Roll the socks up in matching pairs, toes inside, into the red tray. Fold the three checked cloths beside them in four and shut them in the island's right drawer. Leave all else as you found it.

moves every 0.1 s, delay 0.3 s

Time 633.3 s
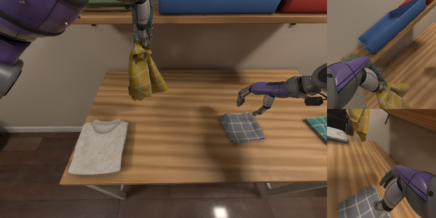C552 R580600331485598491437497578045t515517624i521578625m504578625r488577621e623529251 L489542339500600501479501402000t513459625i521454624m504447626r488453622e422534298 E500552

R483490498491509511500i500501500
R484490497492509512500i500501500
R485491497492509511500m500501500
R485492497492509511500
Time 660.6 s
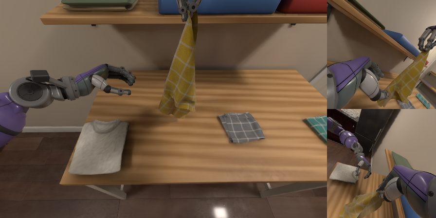C552 R513525336500600500406500534000t513543623i522548625m502548626r488547622e590502287 L475570327594533493490507401037t515479624i521427625m504427625r487426622e384560247 E500552

R501498499500486500500 L513509496489496488500
R500498499500486500500 L513509496489497488500
R500499499500487500500 L512508497490497488500
R500500499500492500500 L507505498494498492500
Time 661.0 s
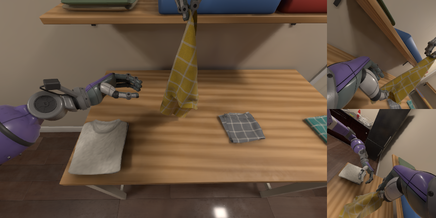C552 R514525335500600500401500515000t513543623i522548625m502548626r488547622e588503289 L481573326599514494495494400037t515479624i521427625m504427625r487426622e386565246 E500552

hold
hold
hold
L500501500
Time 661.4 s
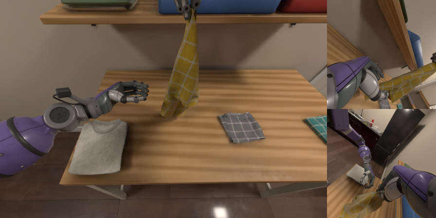C552 R514524335500600500400500500000t513543623i522548625m502548626r488547622e586504290 L485575325600500497497483402037t515479624i521427625m504427625r487426622e388570245 E500552

hold
hold
hold
hold
